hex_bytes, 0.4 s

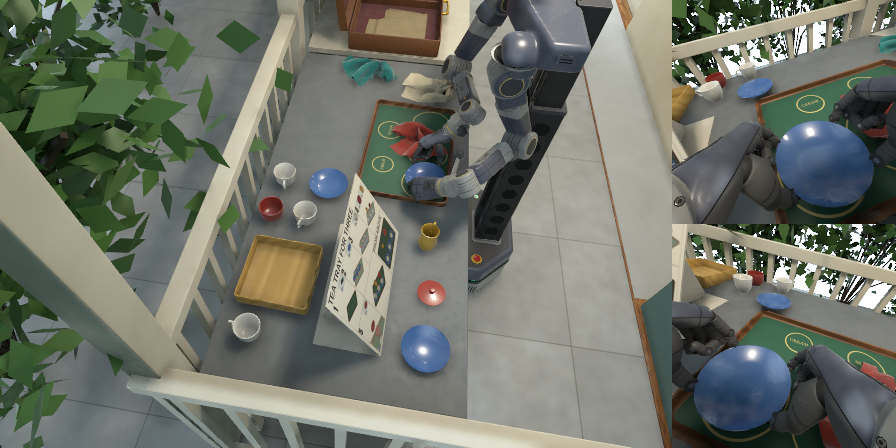R 316 1231 1109, -10 91 -41, -98 0 22, 40, tips 14 10 124, 14 88 125, 6 44 73, -10 40 64, -21 39 58. L 292 1233 1000, 9 91 41, 98 0 -21, 39, tips 13 -11 124, 14 -86 125, 6 -44 73, -9 -40 65, -21 -39 59. Base. Camera 1270, 0 82 57, 100 0 0

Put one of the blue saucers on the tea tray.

7BD7FC8978008008009AC8008008008008008008008008008008008008008008007B6803895800800800A12800800800800800800800800800800800800800800800800800800
